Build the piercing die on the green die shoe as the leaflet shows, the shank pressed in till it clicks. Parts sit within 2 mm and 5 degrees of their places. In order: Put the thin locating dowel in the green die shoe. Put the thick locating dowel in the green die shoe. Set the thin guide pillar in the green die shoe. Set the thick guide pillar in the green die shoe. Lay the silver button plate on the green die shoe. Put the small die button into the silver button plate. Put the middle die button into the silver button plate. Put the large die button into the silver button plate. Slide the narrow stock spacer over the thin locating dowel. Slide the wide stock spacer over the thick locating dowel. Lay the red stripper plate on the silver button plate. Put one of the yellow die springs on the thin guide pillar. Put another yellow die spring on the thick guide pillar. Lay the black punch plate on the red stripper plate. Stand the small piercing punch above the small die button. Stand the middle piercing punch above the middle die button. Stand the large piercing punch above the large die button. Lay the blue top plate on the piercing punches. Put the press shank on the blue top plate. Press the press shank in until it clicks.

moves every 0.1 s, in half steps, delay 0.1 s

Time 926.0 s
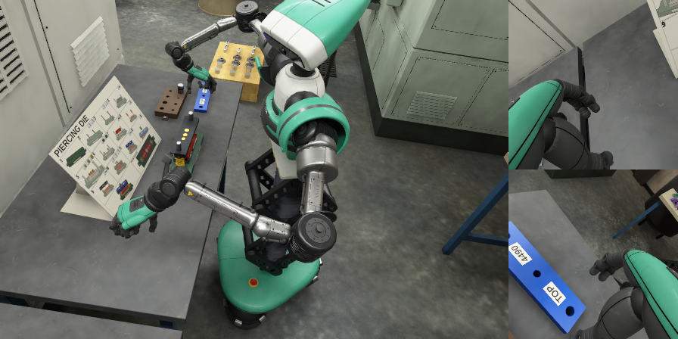C544 R466724588500600500597500524078t515500624i524594626m506594625r490540566l479539560e511650613 L447701386500600500599500515055t515488624i524419626m506418626r490460566l479461559e552669366

R505532577502536500500
R504532569502532500500
R502530547500522500500
R501526524500512500500
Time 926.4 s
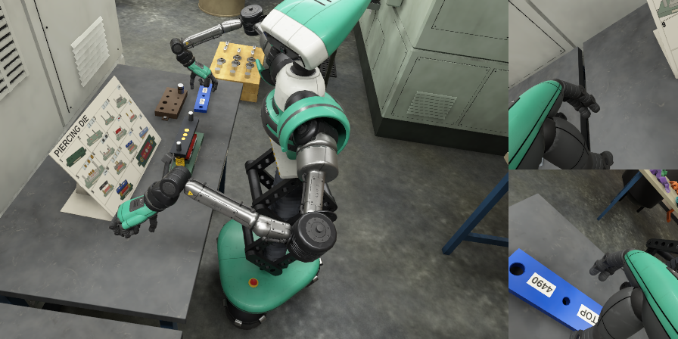C544 R468731604500600500600500499078t515500624i524594626m506594625r490540566l479539560e517654616 L447701386500600500599500515055t515488624i524419626m506418626r490460566l479461559e552669367

R499514510
R500504502
hold
hold
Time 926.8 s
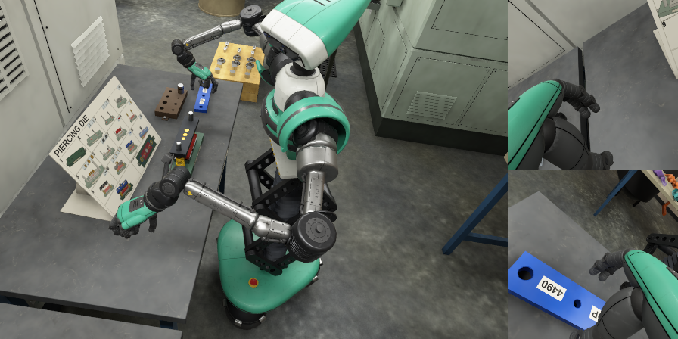C544 R468734606500600500600500495078t515500624i524594626m506594625r490540566l479539560e516654616 L447701386500600500599500515055t515488624i524419626m506418626r490460566l479461559e552669367

R500512498t500503500i500499500m500497501
R498524498t500505500i500496500m500494501
R498532498500502502500
R500536500t500505500i500496500m500495500
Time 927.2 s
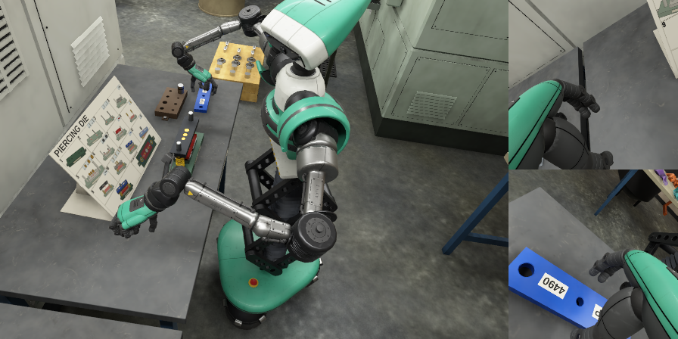C544 R467737606500600500600500496072t515503624i524591626m506590626r490540566l479539560e515655615 L447701386500600500599500515055t515488624i524419626m506418626r490460566l479461559e552669367

R500530500500500500500t500505500i500496500m500495500
R500522500t500505500m500495500
R500512500t500504500i500496500m501495500
Rt500504500i500496500m501495500
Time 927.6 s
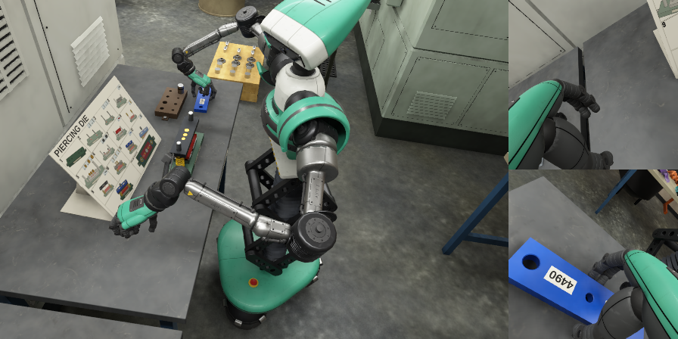C544 R468743606500600500600500495062t515509624i524587626m506584626r490540566l479539560e513655614 L447701386500600500599500515055t515488624i524419626m506418626r490460566l479461559e552669367

Rt500504500i500496500m500500499
Rt500504500i500496500
Rt500504500i500496500
Rt500504500i500501500
Rt500504500i500501500
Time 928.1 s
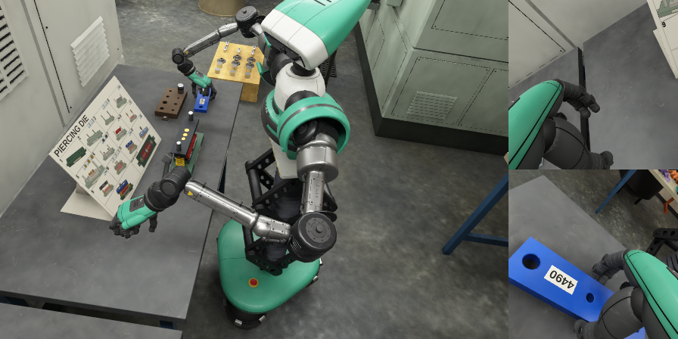C544 R468743606500600500600500495054t515514624i524583626m506584625r490540566l479539560e513656614 L447701386500600500599500515055t515488624i524419626m506418626r490460566l479461559e552669367

Rt501507499i500496499m500496500
Rt502524495i499486498m500487498r500501498l500500498
Rt503539488i498477496m500479495r500500497l501500497
Rt504542485i498476496m500478494
Rt504544484i498475495m499477493r500500497l501501497
Rm499477494r500500497
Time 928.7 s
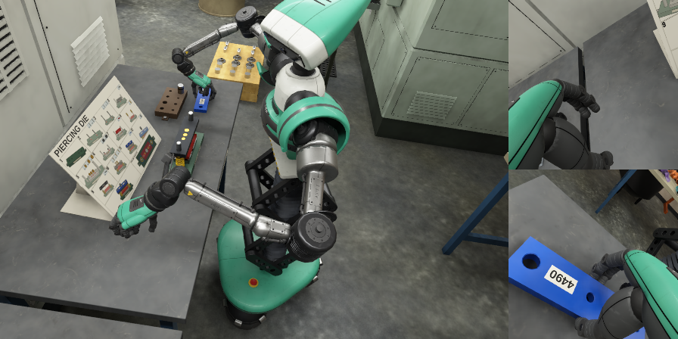C544 R467743606500600500600500495049t515517624i524582625m507582625r490540563l479539557e512656614 L447701386500600500599500515055t515488624i524419626m506418626r490460566l479461559e552669367

Rl500500498
Rr500500497l500500498
hold
Rr500501497l500501498
hold
R500494500
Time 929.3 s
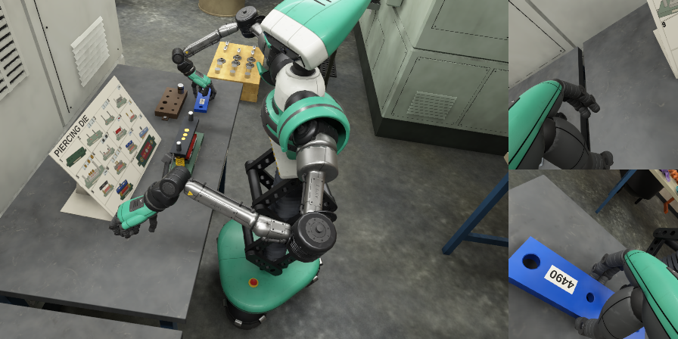C544 R467743606500600500600500495049t515517624i524582625m506582625r490540559l479540553e513655614 L447701386500600500599500515055t515488624i524419626m506418626r490460566l479461559e552669367

R500476500r499501498l500501498
R500454498
R501430494
R501412488r500502499
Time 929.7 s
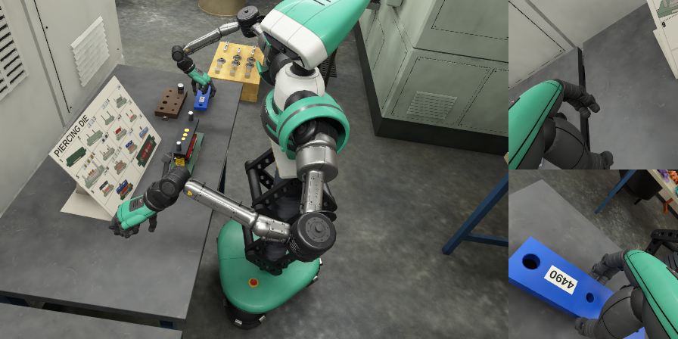C544 R467739606500600500600500495049t515517624i524581625m506582625r490541557l478541551e515655615 L447701386500600500599500515055t515488624i524419626m506418626r490460566l479461559e552669367

R499412472
R497422455
R497434441
R496442431500502500500
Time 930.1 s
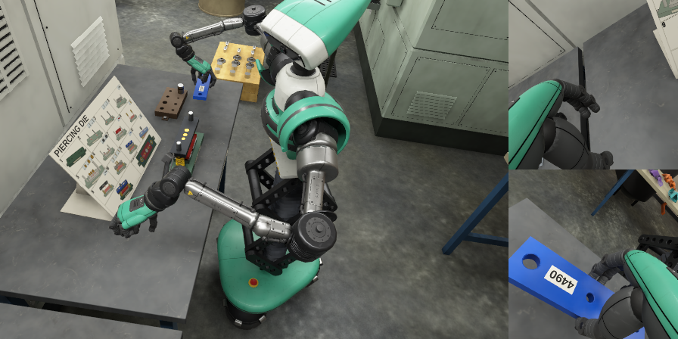C544 R467720598499600500600501495049t515517624i524581625m506582625r490543556l478542551e518653616 L447701386500600500599500515055t515488624i524419626m506418626r490460566l479461559e552669367

R497452425
R497456423500502500500
R496460421
R496462419500502498500
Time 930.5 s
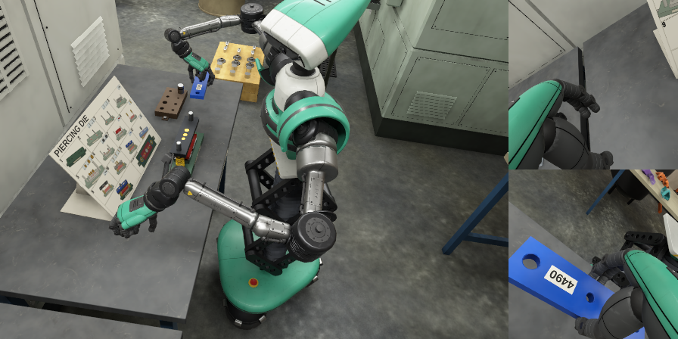C544 R466711584499600500600501494049t515517624i524581625m506582625r490543556l478542551e514652615 L447701386500600500599500515055t515488624i524419626m506418626r490460566l479461559e552669367

R496466417500502498500
R496468417
R496472417498502500500
R496476415
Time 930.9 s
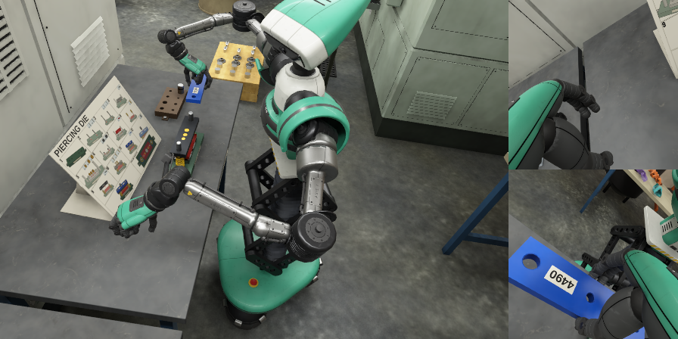C544 R465704567500600501600500493049t515517624i524581625m506582625r490543556l478542551e506648610 L447701386500600500599500515055t515488624i524419626m506418626r490460566l479461559e552669367

R497480413500502500500e456480464
R495484413500502500500e455478460
R495488413500504502500e455478456
R495492413
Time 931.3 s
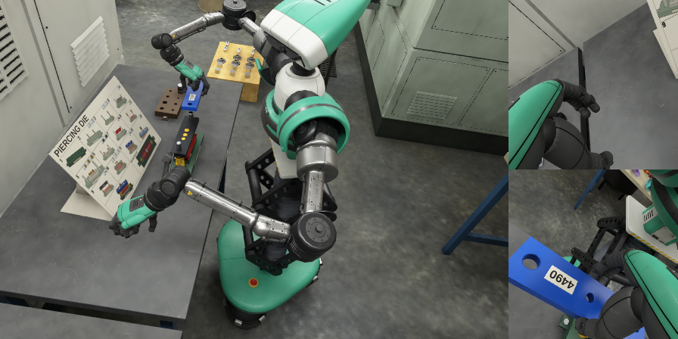C544 R463701548500600501600500491049t515517624i524581625m506582625r490543556l478542551e496644603 L447701386500600500599500515055t515488624i524419626m506418626r490460566l479461559e552669367

R495494413498502500500
R497498413498502500500
R495500413
R495502413
